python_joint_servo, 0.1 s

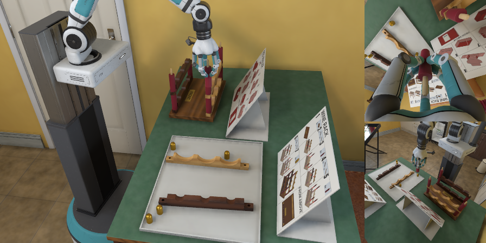R joints -13 24 102 -8 49 7, 604 100 330, 11 -8 -99, 98 19 10, 21, tips 0 -18 146, 17 -5 146, 11 15 146, -11 16 146, -18 -6 146. Torso joints 862. Base. Camera 1048 -1117 1043, -35 72 -60, 92 38 -7
arm.servo_j([-0.226, 0.414, 1.787, -0.136, 0.851, 0.125])
arm.gripper.move(0.021)
arm.move_thumb(0.000, -0.018, 0.146)
arm.move_index(0.017, -0.005, 0.146)
arm.move_middle(0.011, 0.015, 0.146)
arm.move_ring(-0.011, 0.016, 0.146)
arm.move_little(-0.018, -0.006, 0.146)
torso.move(0.862)
base.move(0.000, 0.000, 0.000)

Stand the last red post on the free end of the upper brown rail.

arm.servo_j([-0.319, 0.359, 1.828, -0.133, 0.877, 0.206])
arm.gripper.move(0.007)
arm.move_thumb(0.000, 0.005, 0.131)
arm.move_index(-0.013, 0.005, 0.123)
arm.move_middle(-0.009, -0.012, 0.121)
arm.move_ring(0.008, -0.011, 0.122)
arm.move_little(0.013, 0.004, 0.123)
